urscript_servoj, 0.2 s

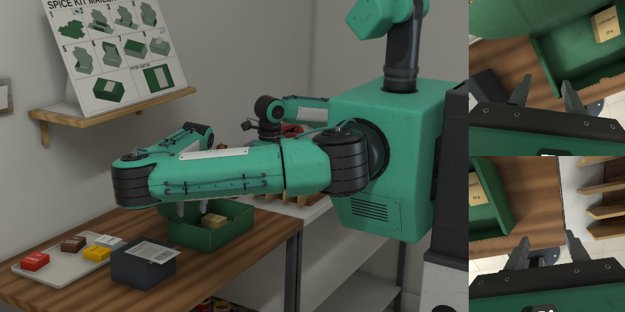R joints 63 49 -65 117 75 -101 63, 505 -226 941, 0 -1 -100, 0 -100 1, 60. L joints 82 33 -90 108 76 -81 42, 559 79 935, 13 -9 -99, -55 -83 0, 51. Torso joints 647. Base. Camera -468 1473 1652, 51 -80 -31, -84 -54 1
servoj([1.0914, 0.8548, -1.1390, 2.0484, 1.3177, -1.7664, 1.1024]) # right
rq_move(117) # right
servoj([1.4297, 0.5736, -1.5679, 1.8835, 1.3239, -1.4187, 0.7367]) # left
rq_move(137) # left
set_torso([0.647])
set_base([0.000, 0.000, 0.0000])

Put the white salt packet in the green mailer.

servoj([1.4217, 0.7280, -1.5615, 1.9515, 1.3657, -1.3930, 0.4470]) # left
set_base([0.000, 0.000, 0.0004])
